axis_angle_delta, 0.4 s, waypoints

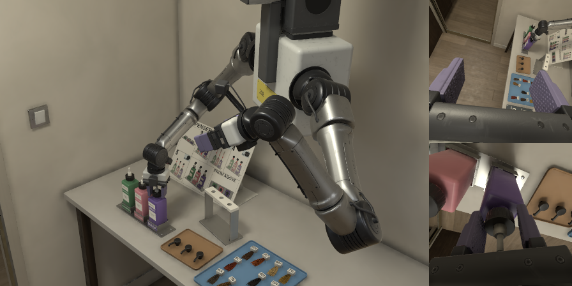R 379 -375 170, 0 0 -100, -84 54 0, 45. L 389 354 779, 43 -75 -51, -86 -51 3, 94. Base. Camera 743 1351 1313, -29 -84 -46, -95 33 1

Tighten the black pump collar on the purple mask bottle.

right position: 0.0 0.0 0.0; rotation: -0.06 0.00 -1.00 0.1; gripper: 3.3
base: 0.0 0.0 0.0
